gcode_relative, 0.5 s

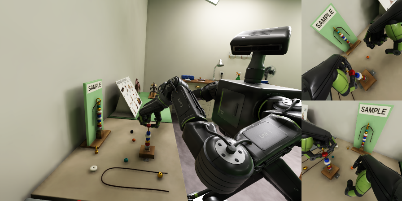R 449 -91 110, -5 51 -86, 99 10 0, 25, tips 16 19 107, 16 75 108, 6 44 74, -10 40 66, -22 39 60. L 465 31 132, 1 0 -100, -94 33 0, 8, tips 18 -30 106, 18 -62 108, 7 -45 63, -10 -42 56, -22 -42 51. Base. Camera 494 584 408, -5 -96 -26, -100 4 6

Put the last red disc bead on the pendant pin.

T1 G91 G1 X0.0 Y0.0 Z0.0 A0.0 B0.0 C0.0 S25.0
T2 G91 G1 X-0.4 Y0.2 Z-17.5 A0.0 B0.0 C0.0 S15.4
T2 M100 (thumb) -0.7 10.3 2.5
T2 M100 (index) -1.9 -12.5 2.7
T2 M100 (ring) 0.4 0.3 -0.6
